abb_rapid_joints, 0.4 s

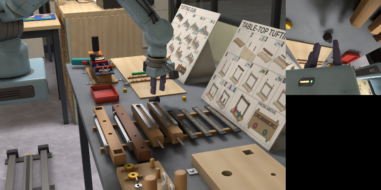R joints 48 56 34 100 -51 49 -130, 524 -211 807, -7 9 -99, -84 -54 1, 35. Torso joints 523. Base. Camera 177 -1373 1218, 24 91 -33, 96 -27 -4
MoveAbsJ [48.2,56.2,33.9,100.2,-51.1,48.9,-129.7], vmax, fine, tool0;
g_MoveTo 35.0;
Set_torso [522.9];
Set_base [0.0,0.0,0.0];

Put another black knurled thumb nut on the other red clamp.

MoveAbsJ [47.2,58.3,32.7,100.8,-51.8,45.4,-127.3], vmax, fine, tool0;
Set_base [0.0,0.2,0.0];
